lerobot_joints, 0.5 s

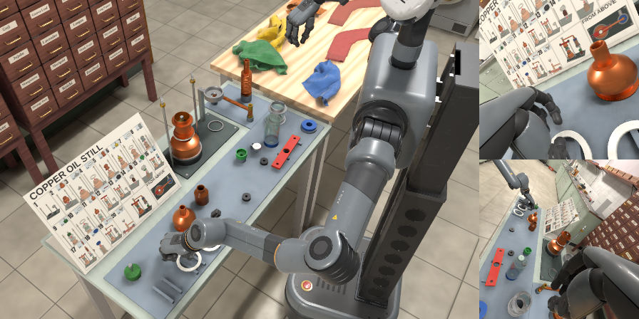R joints 51 145 -44 144 156 -42 -43, 365 -296 1119, 0 0 -100, 67 74 0, 9, tips 17 34 123, 25 60 124, 6 59 125, -13 40 67. L joints 5 77 -40 103 32 -31 55, 524 427 802, 0 0 -100, -100 -6 0, 9, tips 18 -29 107, 25 -64 109, 6 -44 75, -13 -40 67. Torso joints 685. Base. Camera 141 992 1956, 22 -63 -74, -95 -32 0
{"right_j1.pos": 51.0, "right_j2.pos": 144.9, "right_j3.pos": -44.2, "right_j4.pos": 143.6, "right_j5.pos": 155.9, "right_j6.pos": -42.4, "right_j7.pos": -43.3, "right_grip.pos": 10, "right_thumb_x.pos": 17.2, "right_thumb_y.pos": 33.8, "right_thumb_z.pos": 123.3, "right_index_x.pos": 24.6, "right_index_y.pos": 59.6, "right_index_z.pos": 124.4, "right_middle_x.pos": 5.6, "right_middle_y.pos": 59.5, "right_middle_z.pos": 124.7, "right_ring_x.pos": -13.1, "right_ring_y.pos": 40.0, "right_ring_z.pos": 66.7, "left_j1.pos": 4.9, "left_j2.pos": 77.1, "left_j3.pos": -40.2, "left_j4.pos": 102.7, "left_j5.pos": 32.3, "left_j6.pos": -31.2, "left_j7.pos": 54.5, "left_grip.pos": 9, "left_thumb_x.pos": 17.6, "left_thumb_y.pos": -28.7, "left_thumb_z.pos": 107.4, "left_index_x.pos": 25.5, "left_index_y.pos": -63.8, "left_index_z.pos": 108.7, "left_middle_x.pos": 5.6, "left_middle_y.pos": -43.9, "left_middle_z.pos": 74.8, "left_ring_x.pos": -13.1, "left_ring_y.pos": -40.4, "left_ring_z.pos": 66.6, "t1.pos": 684.9, "forward.pos": 0.0, "left.pos": 0.0, "turn_left.pos": 0.0}

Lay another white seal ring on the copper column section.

{"right_j1.pos": 51.0, "right_j2.pos": 144.9, "right_j3.pos": -44.2, "right_j4.pos": 143.6, "right_j5.pos": 155.9, "right_j6.pos": -42.4, "right_j7.pos": -43.3, "right_grip.pos": 10, "right_thumb_x.pos": 17.2, "right_thumb_y.pos": 33.1, "right_thumb_z.pos": 123.3, "right_index_x.pos": 24.6, "right_index_y.pos": 60.4, "right_index_z.pos": 124.9, "right_middle_x.pos": 5.6, "right_middle_y.pos": 59.4, "right_middle_z.pos": 124.8, "right_ring_x.pos": -13.3, "right_ring_y.pos": 39.9, "right_ring_z.pos": 66.1, "left_j1.pos": 5.8, "left_j2.pos": 76.2, "left_j3.pos": -42.0, "left_j4.pos": 101.1, "left_j5.pos": 30.8, "left_j6.pos": -30.1, "left_j7.pos": 55.5, "left_grip.pos": 9, "left_thumb_x.pos": 17.5, "left_thumb_y.pos": -29.0, "left_thumb_z.pos": 107.4, "left_index_x.pos": 25.4, "left_index_y.pos": -64.0, "left_index_z.pos": 108.8, "left_middle_x.pos": 5.6, "left_middle_y.pos": -44.0, "left_middle_z.pos": 74.9, "left_ring_x.pos": -13.1, "left_ring_y.pos": -40.4, "left_ring_z.pos": 66.7, "t1.pos": 684.9, "forward.pos": 0.0, "left.pos": 0.0, "turn_left.pos": 0.0}
